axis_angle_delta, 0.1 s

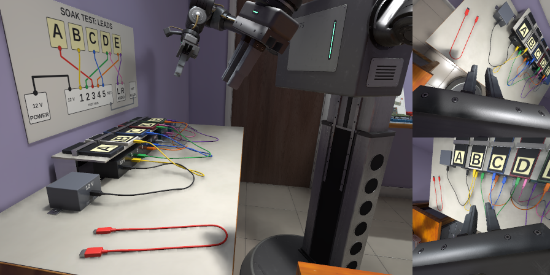R 504 -232 305, 39 29 -87, 0 -95 -31, 17. L 503 234 304, 39 -29 -88, 0 -95 31, 17. Base. Camera 683 628 321, -31 -91 -29, -95 31 2

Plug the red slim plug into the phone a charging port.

right position: 0.0 -0.1 0.0
left position: 0.0 -0.1 0.0
base: 0.0 0.0 -2.8
